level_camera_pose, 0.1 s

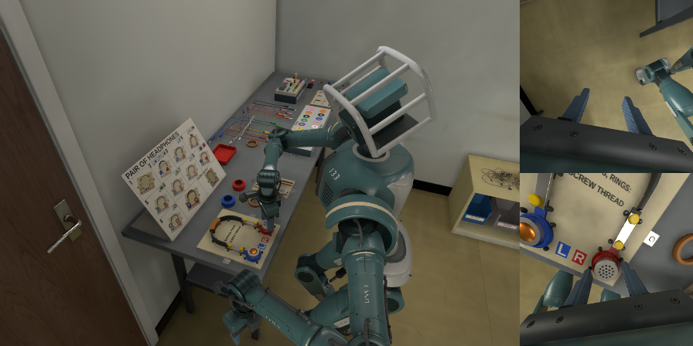R 24 905 842, 0 100 0, -33 0 94, 50. L -40 883 429, -1 100 0, 74 1 67, 57. Base. Camera 950, 0 62 78, 100 0 0
R506726460500600500467500594050 L490721357499600500574501567057 B500500500

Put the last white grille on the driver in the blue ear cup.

R507722463500600500467500594050
